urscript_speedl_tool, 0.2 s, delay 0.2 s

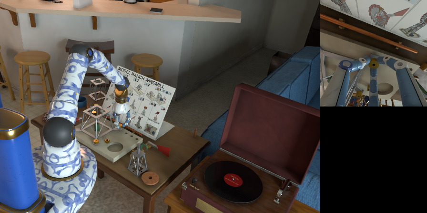R -140 942 1376, -2 100 -1, 68 1 -73, 20, tips 0 -18 147, 15 9 146, -16 9 147. Base. Camera 1009, 4 51 86, 100 -8 0

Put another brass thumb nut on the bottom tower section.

speedl(in_tool([0.000, 0.000, 0.018, 0.00, 0.00, 0.00]), a=5)
rq_move(247)
set_thumb([0.000, 0.000, 0.000])
set_index([0.000, 0.000, 0.000])
set_middle([0.000, 0.000, 0.000])
set_base([0.000, 0.000, 0.00])
